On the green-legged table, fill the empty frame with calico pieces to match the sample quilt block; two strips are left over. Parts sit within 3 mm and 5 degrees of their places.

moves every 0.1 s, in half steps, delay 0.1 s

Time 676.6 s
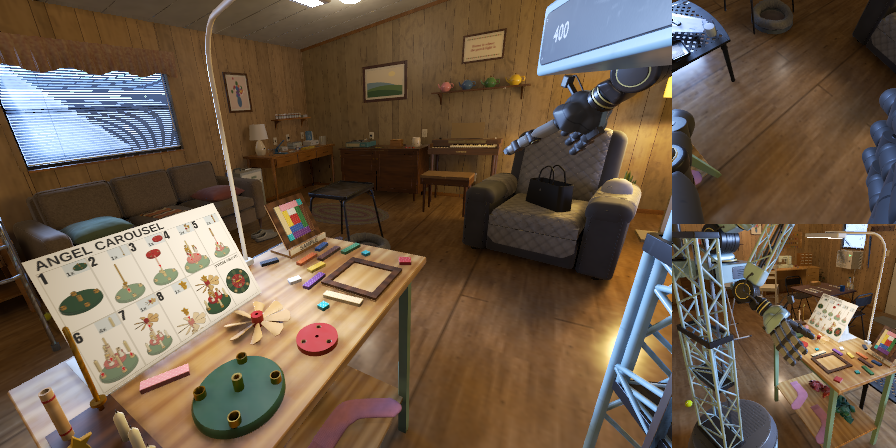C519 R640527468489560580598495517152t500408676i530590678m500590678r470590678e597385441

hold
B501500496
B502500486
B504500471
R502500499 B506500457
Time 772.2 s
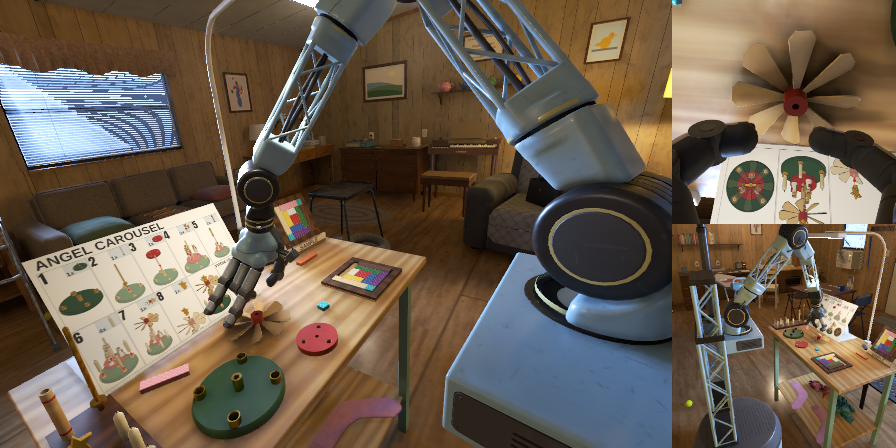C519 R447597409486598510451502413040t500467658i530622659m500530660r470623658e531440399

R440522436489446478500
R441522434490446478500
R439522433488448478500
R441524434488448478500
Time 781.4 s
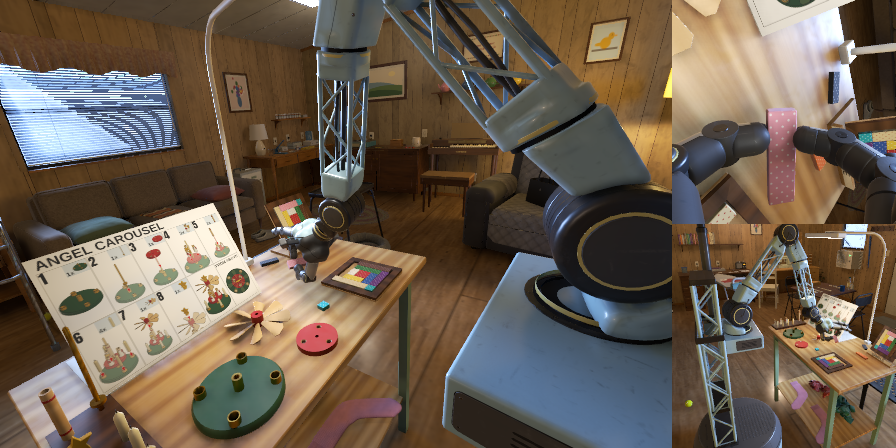C519 R465597448448571548474434570017t500476658i530606671m500517660r470605671e516439378

R537502531473540508500e529490523
R535502530473540508500e531490519
R534502527473540508500
R534502523474540506500
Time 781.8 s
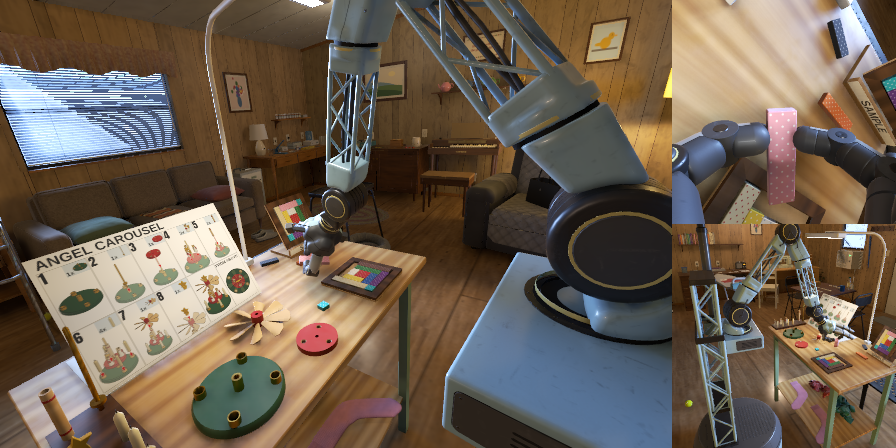C519 R473597454456577547501448585017t500476658i530606671m500517660r470605671e523437383

R530502521474540505500
R528502520474542505500
R526504520477542503500
R526504520477544503500
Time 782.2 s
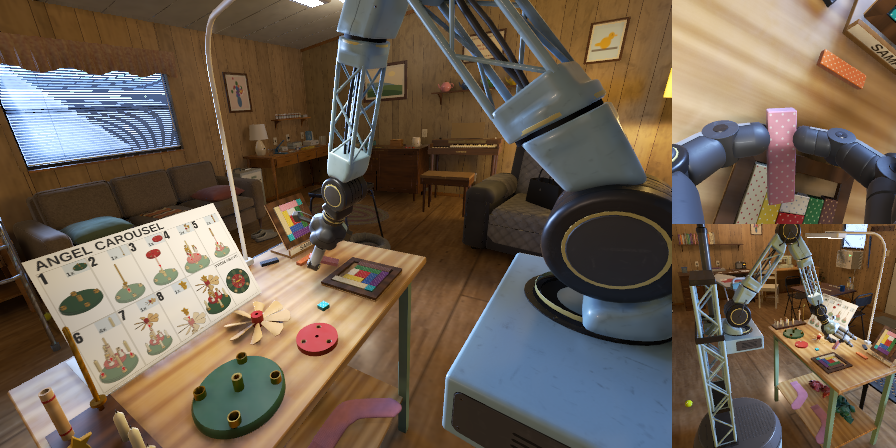C519 R480598459467583544530465589017t500476658i530606671m500517660r470605671e529435387

R524506514478544502500
R524506514480544502500
R524506516480544500500
R522506515480544501500
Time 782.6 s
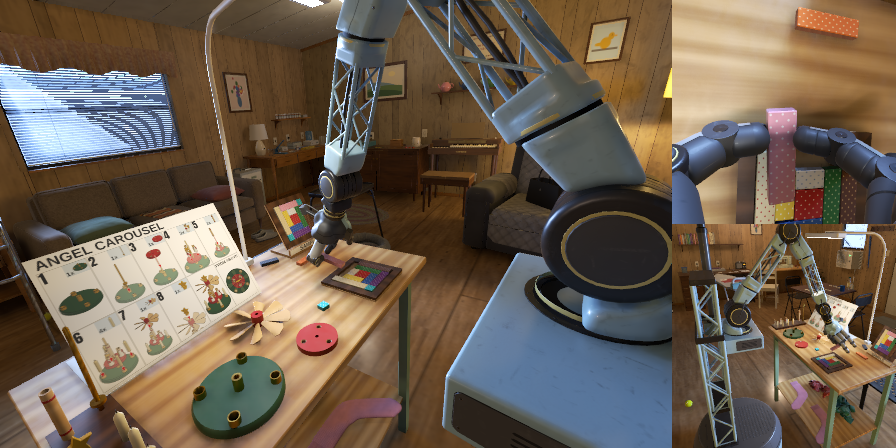C519 R485600462478589539558479579017t500476658i530606671m500517660r470605671e529436388

R522506516483544499500
R522508514483546499500
R521508513486546498500
R521508513486546496500
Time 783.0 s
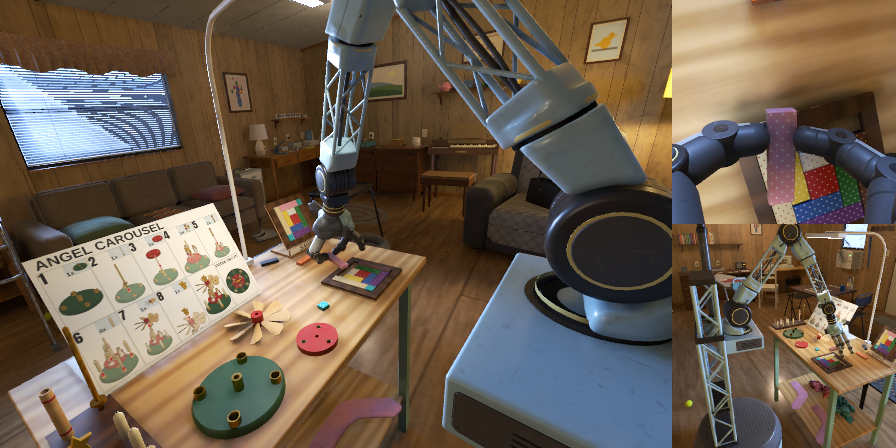C519 R490601465489594532581489558017t500476658i530606671m500517660r470605671e523438386

R521510511486546496500
R521510513489548495500
R521510513491548496500e447534487
R517510511492546494500e448536489
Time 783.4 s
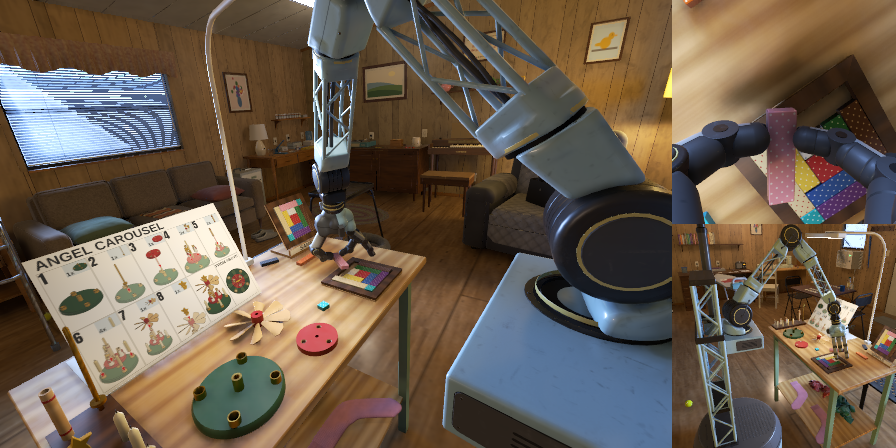C519 R495603467501597525595492529017t500476658i530606671m500517660r470605671e513443382

R519510512492548492500e450540490
R519512512492548492500e446546490
R520512510495548491500e447548491
R519512512495546491500e448548494
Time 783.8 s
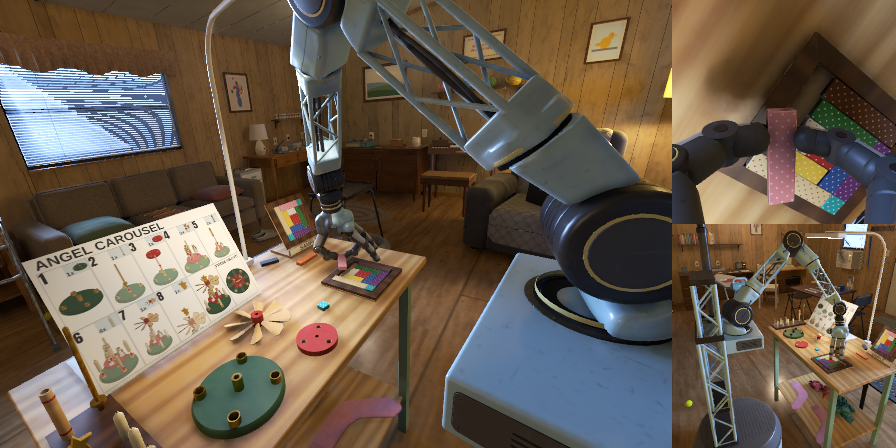C519 R499605469512598517599488495017t500476658i530606671m500517660r470605671e503451380

R519514512498546490500e450552496
R517514511498546490500e452554500
R516514509499544491500
R513514510499538491500
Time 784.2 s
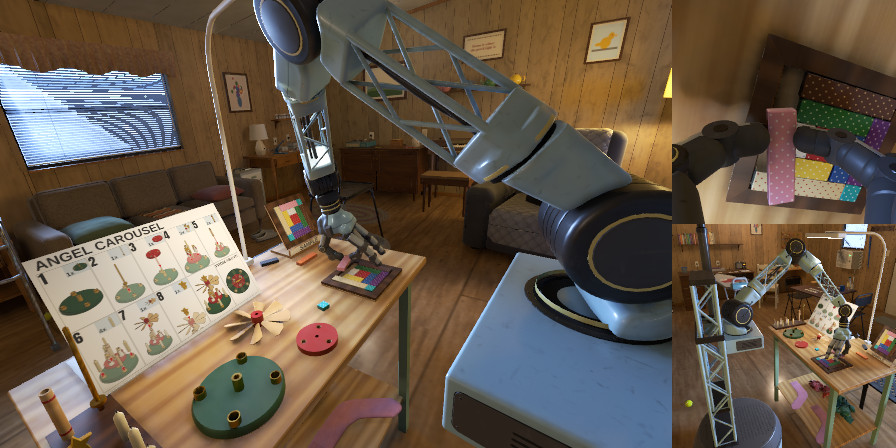C519 R502608471523597509591482463017t500476658i530606671m500517660r470605671e493461379

R512514507499530491500
R509512504500520494500
hold
hold
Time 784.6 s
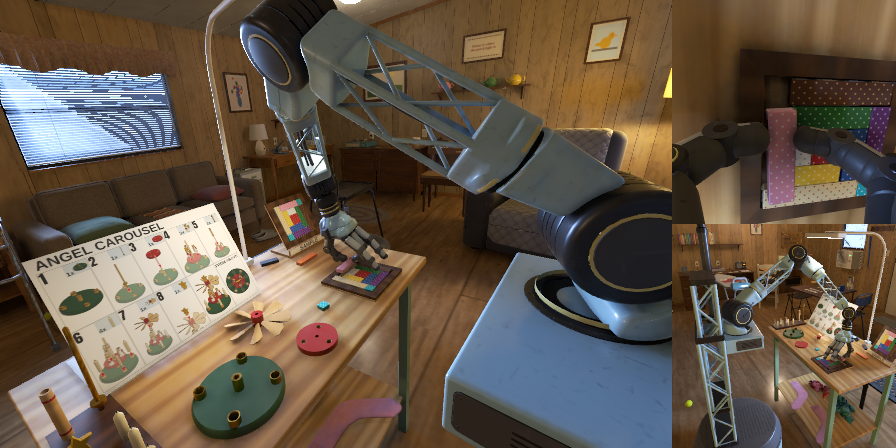C519 R505611472529596504581478446017t500476658i530606671m500517660r470605671e487470380

R500498500500500500500
hold
R500500500
R499502502501502503500
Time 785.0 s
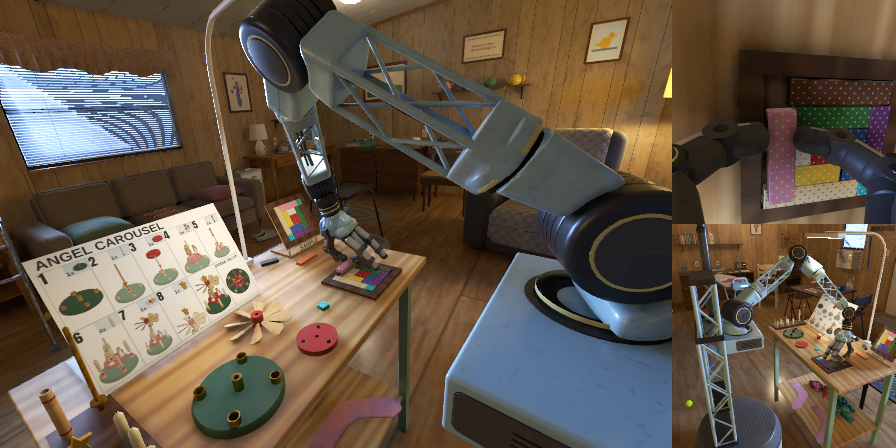C519 R505610472529596504581478446017t500476658i530606671m500517660r470605671e486470380

R498508504507506509500
R500512506508508512500
R501512503
R500512500
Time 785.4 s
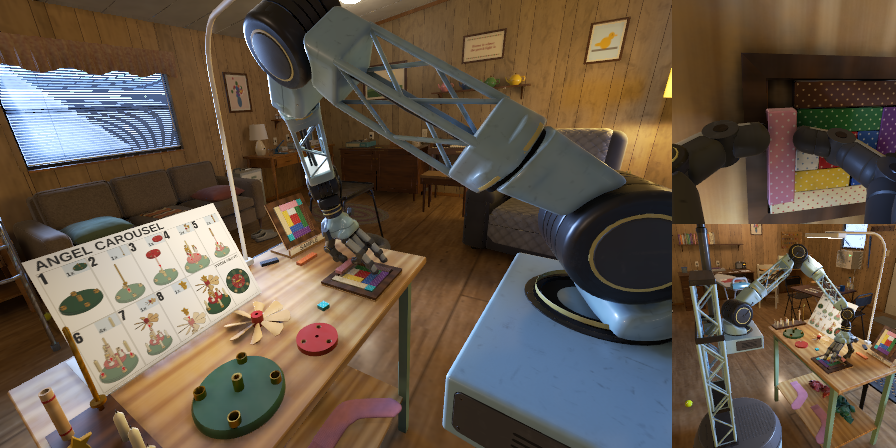C519 R504612473524597507580484442017t500476658i530606671m500517660r470605671e488469381

R502510496
R504506495
R504504495
R500504496
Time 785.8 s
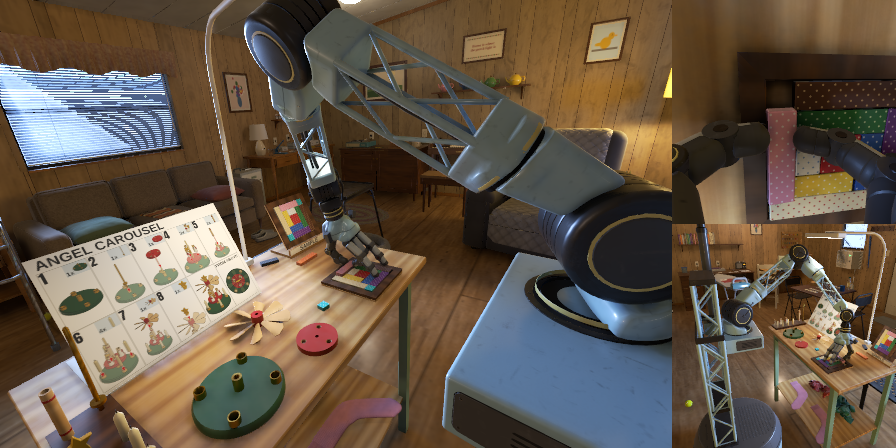C519 R505614473524597507580484442017t500476658i530606671m500517660r470605671e488469382

R499504497
R499502497
hold
hold
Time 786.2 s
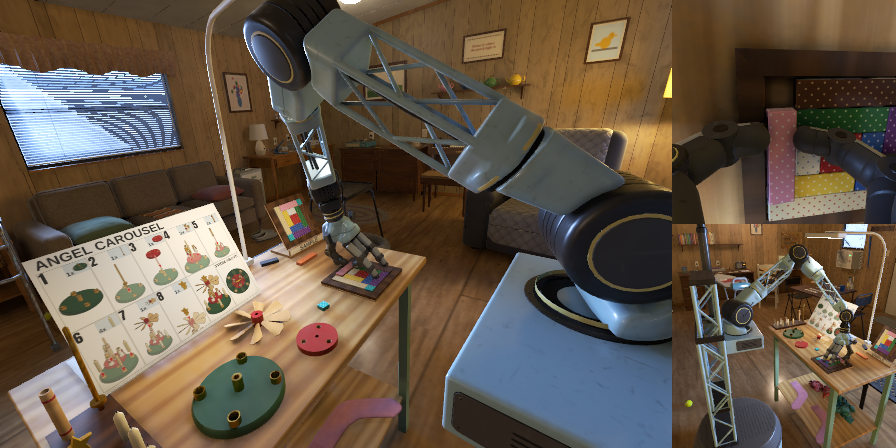C519 R505615472524597507580484442017t500476658i530606671m500517660r470605671e488470382

hold
Rt500501500m500497498
R500498500t500501500m500499500
R500496500t500499500m500501500
R500494500
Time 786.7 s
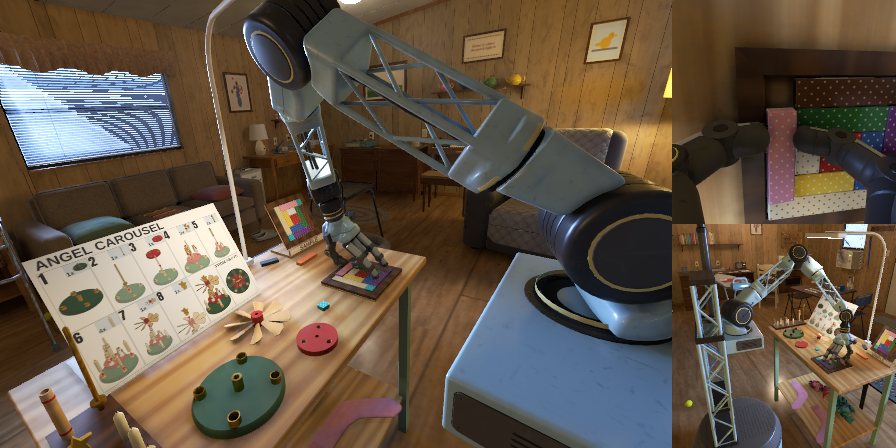C519 R505614472524597507580484442018t500476658i530606671m500518660r470605671e488469381

R500480496502500501500t500497500i500504497m500504500r500505497
R494464489503500503500t500495500i500511492m500507500r500511493
R485448468506498511500t500492500i500514490m500510500r500515490
R477442447506496518500t500492500i500512492m500510500
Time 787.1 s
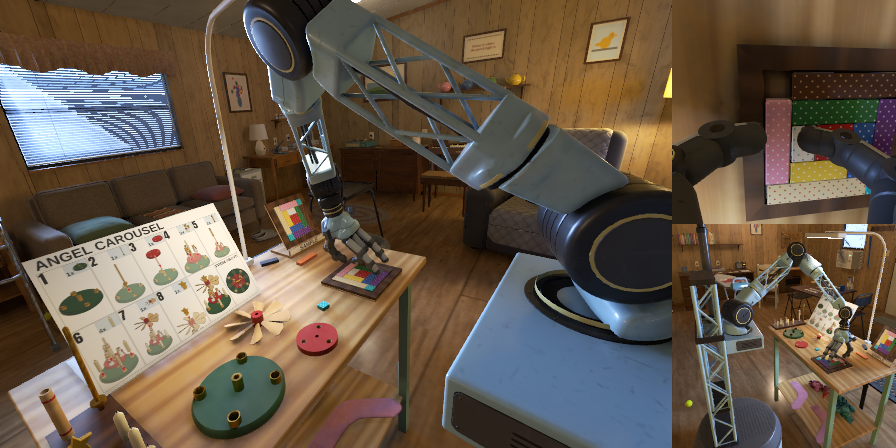C519 R504609470522597508580487442026t500473658i530612666m500523660r470613666e489466379

R470448427506494522500t500495500i500508494r500508493
R464464414503494523500t500498500i500505496m500503500r500505496
R461482406499494519500r500504497
R460494403492496514500i500502498
